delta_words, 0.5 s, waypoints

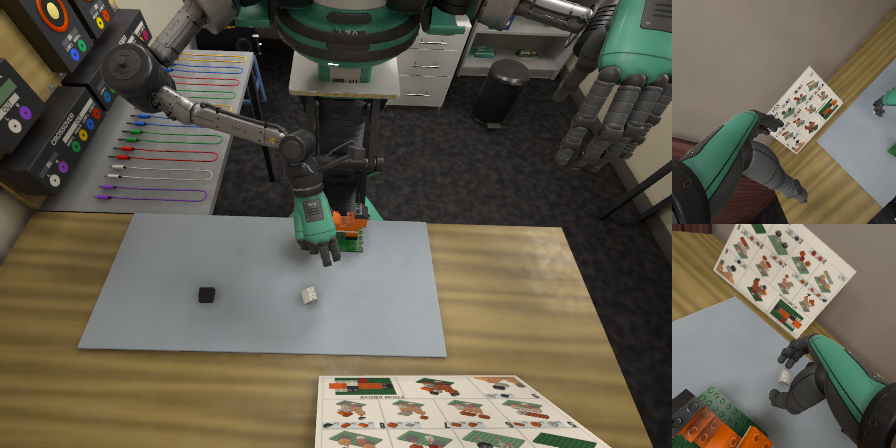R 2 598 316, 12 99 1, 18 -1 -98, 43, tips 15 18 124, 24 76 125, 6 76 125, -10 40 64, -22 39 59. L 288 253 308, 0 100 0, 28 0 96, 96, tips 15 12 123, 21 -106 124, 4 -106 125, -13 -107 122, -28 -104 102. Base. Camera 739, 2 85 53, 100 -3 0

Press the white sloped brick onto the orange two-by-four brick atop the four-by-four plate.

R left 50 down 57 near 68 tipaway 1 ccw 8 tipright 4 close 1t500500500i500500500m500500500r500500502l501500499 L right 0 B500500500
